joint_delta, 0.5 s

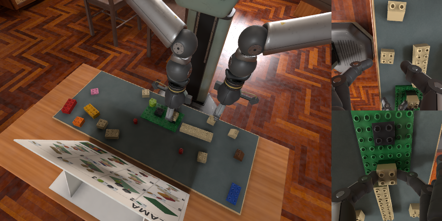R joints 96 -6 -115 81 -65 10 -3, 492 83 56, 0 1 -100, -100 -1 0, 25, tips 0 -22 144, 23 85 143, 0 21 145, -23 85 143. L joints 99 52 -113 125 -74 -5 -24, 416 243 88, 1 0 -100, 100 -9 1, 46, tips 0 32 145, 23 -103 129, 0 -31 146, -23 -102 129. Torso joints 673. Base. Camera 922 233 688, -55 -23 -80, -45 89 5

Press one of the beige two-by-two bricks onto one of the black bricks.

R501501501504498500501500t500499500i500501499m500501501r500501500 L472474496486517476510501t500500500i500500500m500500500r500501501 B500500500
